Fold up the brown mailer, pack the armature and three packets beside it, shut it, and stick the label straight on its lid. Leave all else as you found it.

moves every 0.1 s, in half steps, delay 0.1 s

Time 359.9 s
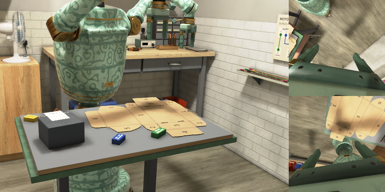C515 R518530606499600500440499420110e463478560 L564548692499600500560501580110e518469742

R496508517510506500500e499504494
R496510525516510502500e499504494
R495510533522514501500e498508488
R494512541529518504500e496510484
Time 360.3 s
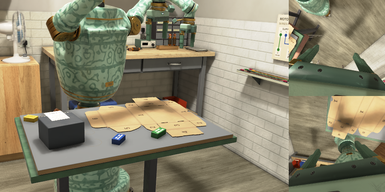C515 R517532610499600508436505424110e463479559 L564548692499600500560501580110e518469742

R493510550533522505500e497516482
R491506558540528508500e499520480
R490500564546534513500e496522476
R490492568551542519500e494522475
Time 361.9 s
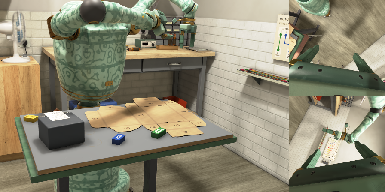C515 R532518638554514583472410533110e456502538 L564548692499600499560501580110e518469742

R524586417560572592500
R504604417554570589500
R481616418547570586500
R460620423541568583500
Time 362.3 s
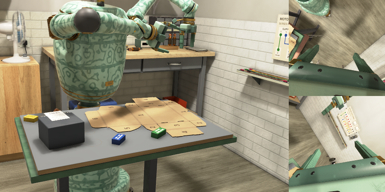C515 R538536620578530555545412483110e451511533 L564548692499600499560501580110e518469742

R441618432534564578500e481522485
R426610440525560571500e484524486
R417600446518556564500e484522490
R412586455513552559500e485518492
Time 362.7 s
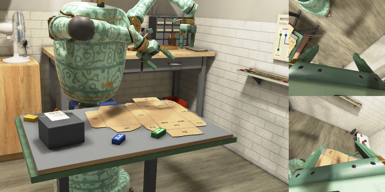C515 R526562605571564529564458436110e446517529 L564548692499600499560501580110e518470742

R409572461508546553500e487516494
R414558468503538546500e489514494
R423546473500532538500e491512495
R432536478499526533500e491510497
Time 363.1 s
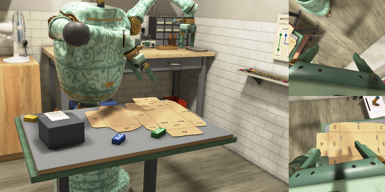C515 R504579595545588512546489412110e442522527 L564548692499600499560501580110e518470742

R443526482498520527500e494506499
R457518486497514521500e496506499
R471512492498510512500e498506500
R483506496499506506500e500502500
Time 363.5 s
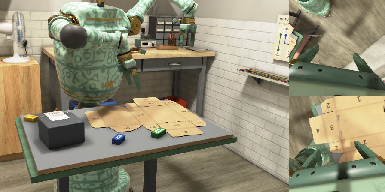C515 R494585591530595506535494406110e440523526 L564548692499600500560501580110e518469742

Re500502500
hold
hold
hold
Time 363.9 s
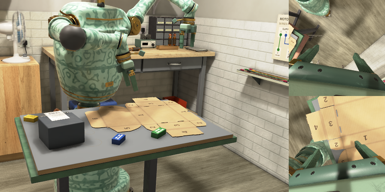C515 R491585591528596505533495406110e440524526 L564548692499600500560501580110e518469742

hold
L500502500498500500500
L500506500494498503500
L502512500490496503500e507524519
L502518498486494504500e510536529
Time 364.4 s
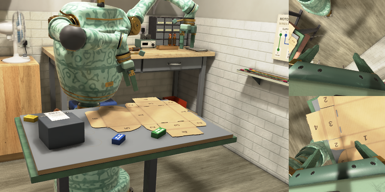C515 R491585591528596505533495406110e440524526 L564549692498600497559504581110e518470743

L501524496483494507500e513544530
L502528490481494509500e515552532
L502536484477492510500e519564533
R500498500 L501540478475492512500e521574533
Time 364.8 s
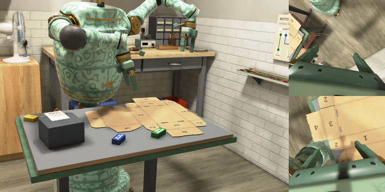C515 R492585591528596505533495406110e440524526 L565556689492598480553521582110e522484752

L497544468474494514500e525584529
L493550456472496516500e530594522
L489552443470498517500e532602513
L483552430470502519500e535608503
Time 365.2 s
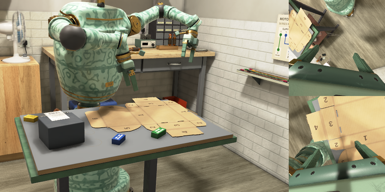C515 R492585591528596505533495406110e440524526 L564565682483591462547541578110e527499756

L479550416468506519500e539610488
L475546403470508517500e541608474
L473540391472514514500e544608455
L472534381471520510500e547604436
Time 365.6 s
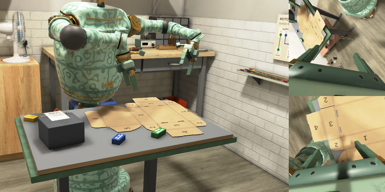C515 R492585591528596504533495406110e440524526 L559576662468577445544564563110e535523754

L473528373472526502500e548592418
L472522367475532494500e548578402
L467514361476538487500e547560386
L461506360479542481500e546540374
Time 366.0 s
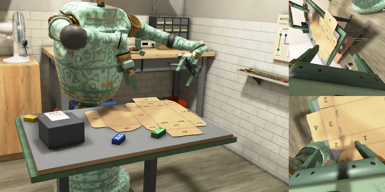C515 R492585591528596504533495406110e440524526 L553582633454565439555574538110e546544735

L455498361482544474500e540522366
L447494364484546472500e532504362
L440488374485546468500e522488363
L438486384488546463500e512472367
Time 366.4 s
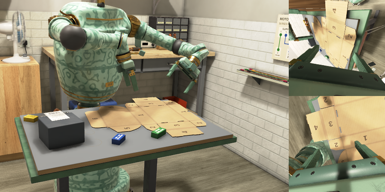C515 R492585591528596504533495406110e440524526 L542581603446567449576565505110e555550706

L438484396490544461500e503460372
L441484406492542461500e494452382
L445484419494540460500e486448391
L451484431494538460500e479446404
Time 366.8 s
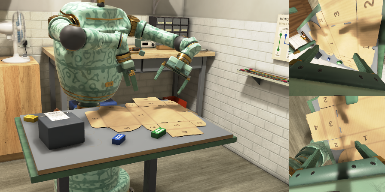C515 R492585591528596504533495406110e440524526 L529579580452579462587541473110e556542677

L459486442496534462500e475448417
L464488451497528464500e473452427
L471488458497524468500e473456439
L477488465498522474500e472460452
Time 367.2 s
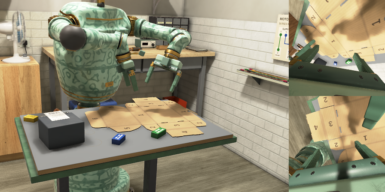C515 R492585591528596505533495406110e440524526 L520576568467590470585515450110e550530657

L482490474499518478500e476468463
L487490482497512482500e482476474
L490494489498508488500e490486485
L495496495499504494500
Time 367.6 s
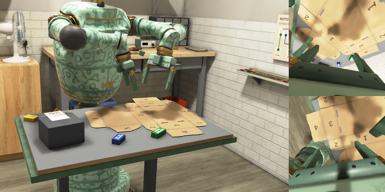C515 R492585591528596505533495406110e440524526 L516574562478594473580502440110e545523648

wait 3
L498500500
hold
hold
L498498500
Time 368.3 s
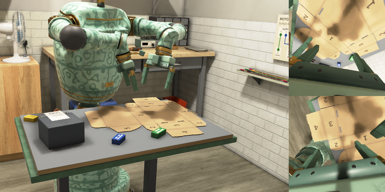C515 R492585591528596505533495406110e440524526 L516574562479594473579500439110e544522647

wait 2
R499508506498500498470 L491522479500500500480
R498520510496500499500 L482546458
R497530509495498497500 L476562447500502498500
R499536506 L477570445
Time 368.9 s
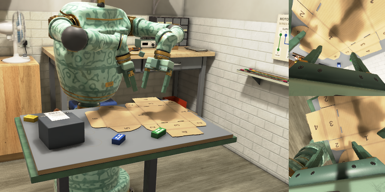C515 R491588592528596503533493406080e442525527 L514579557479594473579501439090e540526643

R499542504497500496500 L482580460
R498544502495500497500 L489586479
R498544502495500497500 L497574492
R500542502495500497500 L500556498
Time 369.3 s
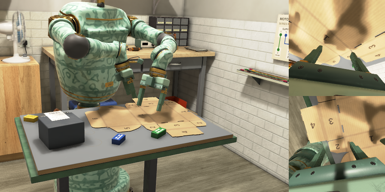C515 R491598593531595500533489406080e443535529 L510598548479594473579500438090e528539634

R500538500 L500540500
R500530500 L500530502
R498518500 L500522502
L500522502502500498500
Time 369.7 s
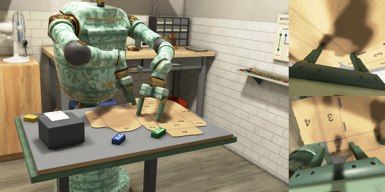C515 R491605593532595499533488406080e443539530 L510604548478594472579500438090e527541634

hold
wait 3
R502498498
hold
hold
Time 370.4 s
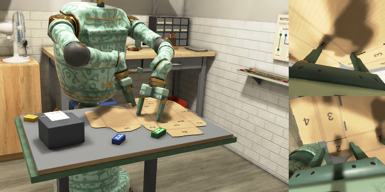C515 R491606593532595499533488406080e443540530 L510604548479594473579500438090e527541634

hold
R518490497504500499500
R532484497506500501500
R528492496
R517500493502500502500
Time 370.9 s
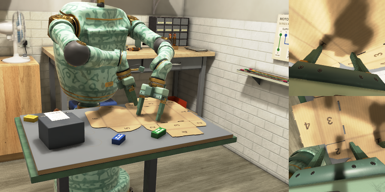C515 R495604593532595501533490406080e443538530 L510604548479594473579500438090e527541634

R507508495
R501512496
R500508498
R500506498
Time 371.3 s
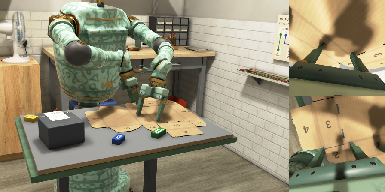C515 R497605592531595502533491406080e443539530 L510604548479594473579500438090e527541634

hold
hold
R501504494500500500500
R502502490
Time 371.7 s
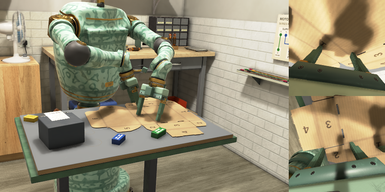C515 R497605592531595503533492406080e443539530 L510604548479594473579500438090e527541634

R502498490
R503494491
R504482489491500497500
R504470487485500494500
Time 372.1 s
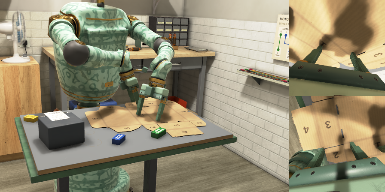C515 R497604592531595503533492406081e442539529 L510604548479594472579500438090e527541634

R506464483481500493500
R507462479476500491500
R510462470474500492500
R509466464475502494490
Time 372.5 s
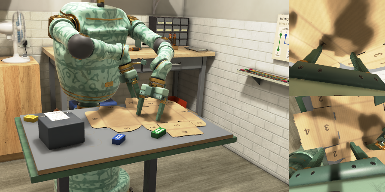C515 R497596590536593491533478408082e447532530 L510604548478594472579500439090e527541634

R506478459476504502500
R499494456481504511468
R493518455493506519500
R486546460506506527478
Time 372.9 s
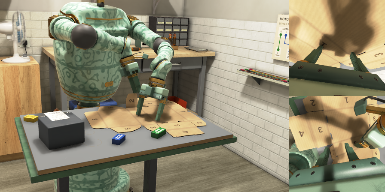C515 R498589584533592481532470410050e450524531 L510604548478593471579500439089e526541634

R478568475513504532500
R501502494500500500500 L501504494500500500500
R503502495500500498500
hold
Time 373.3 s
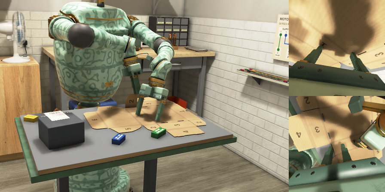C515 R498589582524596485532478408027e447523529 L510604547478593471580500440090e527542634

hold
hold
R500498500
hold
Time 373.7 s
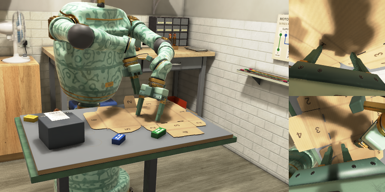C515 R498590581525596485532478408028e447523529 L510604547478593471580500440090e527542634

R489496510494498503526 L500508502
R472486527487494510500 L500516502
R459492539484496515519 L501520504
R456514543484500515500
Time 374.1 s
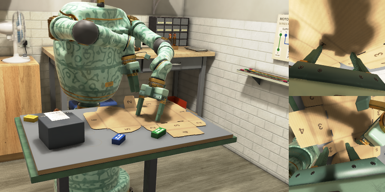C515 R494588585521596480535473410058e451520532 L510604547478593471580500440090e527542634

R468536529488504512500
R487554506491504509500
R503554481499502508486
R514534461509500507500
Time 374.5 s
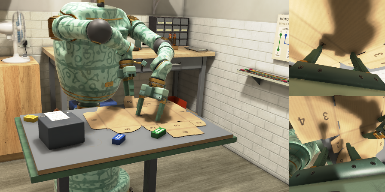C515 R489597589513595471536469412058e462519540 L510604547478593470580500440090e527542634

R516518457517500507469
R511514466524500511500
R507514481528500512484
R501514494530500512500
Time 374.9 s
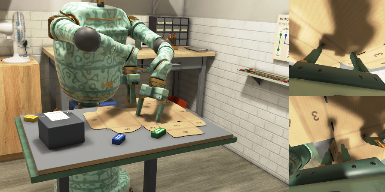C515 R492601582504599488538488408010e449527531 L510604547478593470580500440090e527542634

R500510500523500507500
R500504500510500502500
hold
R500500500
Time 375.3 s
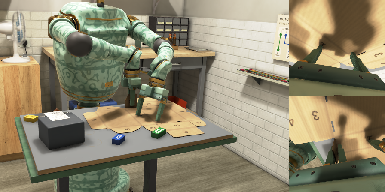C515 R491603582501600499538499407010e445530529 L510604547478593470580500440090e527542634

R500500500500500500490
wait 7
R500502500
hold
hold
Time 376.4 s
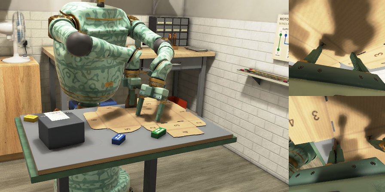C515 R491603582501600499538498407002e445530529 L510604547478593470580500440090e527542634

R500500500 L500488502
R501498506 L505460505502498500490
R513496522500490500500 L523444519502488502500
R524494541500476500500e538508525 L542448536500478502500
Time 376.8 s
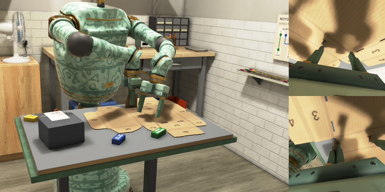C515 R492602583501600499539499408002e446530529 L511599548478593471581501441080e529540635

R523496545500468500500e538512527 L551462545500474502500
R516498540500466500500 L551472543501474504500
R510500527500466500500 L548478539501474504500
R507500519500466500500 L546482538501474504500e539478543
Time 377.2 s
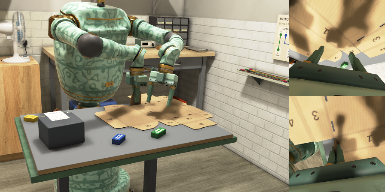C515 R496602591501600499560499420002e454531534 L522591557482593467591502458080e541534645

R506500511500466500500 L546486538503474504500
R505500503500466502500 L544490536503474504500
R506500497500466502500 L542492534501474504500
R505500491500466500500 L540494534501474504500
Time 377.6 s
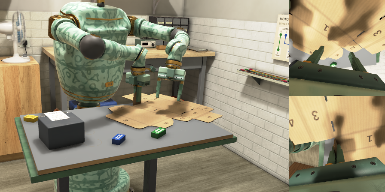C515 R498602593501600500579499439002e456533536 L532588565487593465597505478080e548530654

R506500485500466500500 L537496533502474502500
R507500481500466500500 L535498529502474502500
R507498477500466500500 L532498527501472504500
R508498474498466500500 L532500527501472504500
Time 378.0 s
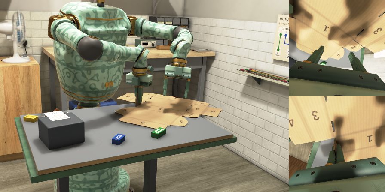C515 R500602590501600500593499462002e454534535 L540587572492593463600507498080e553528662

R510500470498466500500 L530504528500474502500
R511500468500464500500 L530504526500474502500
R513500464500464500500 L528504522501474504500
R514500459500466500500 L525506520501474504500
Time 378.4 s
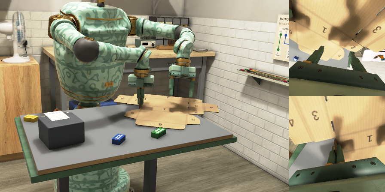C515 R502602583501600500599500489002e451535533 L547588577498593462598510519080e556527669

R516500459498466498500 L523508521500474502500
R518500457498466498500 L521508519502474502500e504490514
R519498455500466500500 L519508517503474504500e503490510
R519498453500464500500 L519508515501472504500
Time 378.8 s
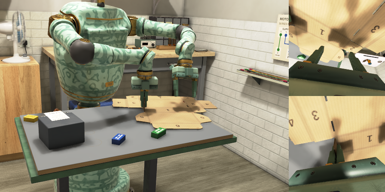C515 R506602573501600500599499516002e448537532 L552590582503593463591512539080e557526672

R519500451498466500500 L517512516500472502500
R521500450498466500500 L514510514500474502500
R520498448500466498500 L512510510501474504500
R520498446500464498500 L511512508501474504500
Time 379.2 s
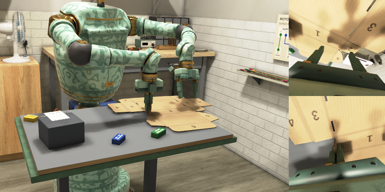C515 R511602562500600501591499542002e446538531 L556592585509593465581514557080e558525674

R522500442498464500500 L507512509500474502500
R521500440498466500500 L505512507500474502500
R519498438498466498500 L505512505501474504500
R516500435498466498500 L502516502501474504500
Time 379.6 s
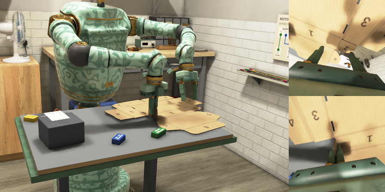C515 R516602549500600501576499565002e446540531 L558595586513594468567516572080e558526674

R510504434498470500500 L500530502500484502500
R505508439498476498500 L498544502
R500506462500488498500 L498538502
L498526500
